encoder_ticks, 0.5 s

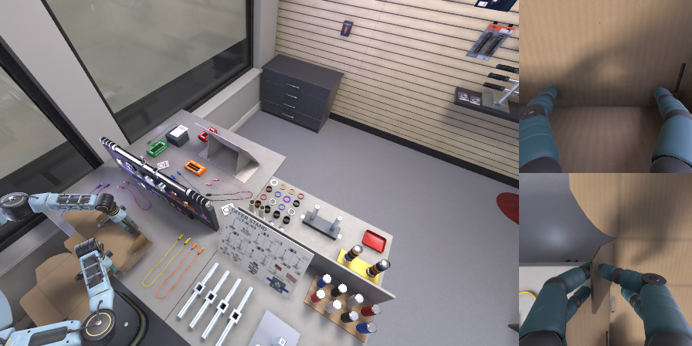R joints 58 46 -79 118 74 -93 -20, 344 -138 841, -17 0 -99, 0 100 0, 0, tips 19 -12 132, 19 -2 121, -19 28 131, -19 -27 131. L joints 73 7 -95 54 81 -75 -42, 546 41 794, -1 0 -100, 1 100 0, 112, tips 18 66 131, 19 -66 131, -19 -66 131, -19 66 131. Torso joints 693. Base. Camera 481 -839 1930, 53 31 -79, 53 -85 3
2706,2568,1154,3388,2890,990,1821,0,19,-12,132,19,-2,121,-19,28,131,-19,-27,131,2880,2131,969,2662,2964,1196,1572,112,18,66,131,19,-66,131,-19,-66,131,-19,66,131,693,0,0,2048

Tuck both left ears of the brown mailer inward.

2772,2492,1171,3210,2941,970,1725,0,17,6,125,19,-13,113,-19,28,131,-19,-27,130,2874,2129,963,2660,2956,1207,1578,102,18,62,133,19,-61,133,-19,-66,132,-19,66,130,693,0,0,2048
